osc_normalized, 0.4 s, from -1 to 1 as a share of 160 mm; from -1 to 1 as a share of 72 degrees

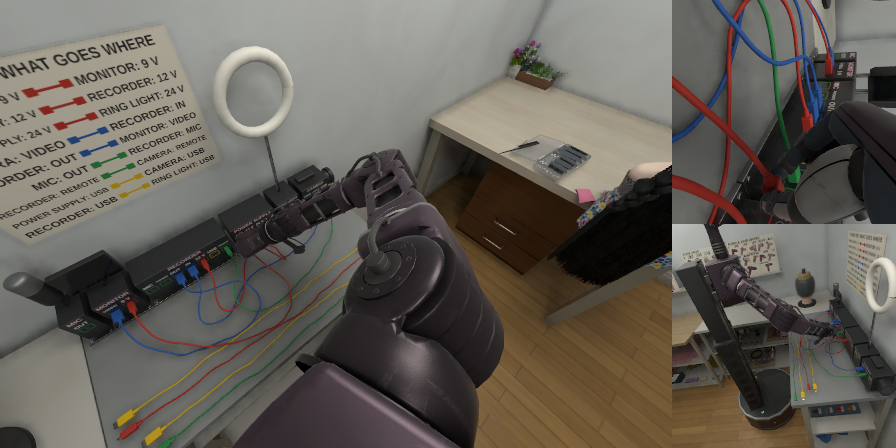R 511 -291 60, 62 -19 -77, 32 95 3, 1, tips 11 30 105, 15 50 106, 5 37 53, -8 36 48, -18 35 43. Base. Head -59 52. Camera 89 -68 697, 31 -53 -79, -86 -51 0

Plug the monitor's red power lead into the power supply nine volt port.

[0.027, -0.007, -0.014, 0.001, 0.000, 0.003, 1.00, 0.002, -0.042, 0.021, -0.012, 0.042, 0.020, 0.000, 0.000, 0.013, 0.000, 0.000, 0.000, 0.000, 0.000, 0.000, 0.000, 0.000, 0.000, 0.000, 0.000]
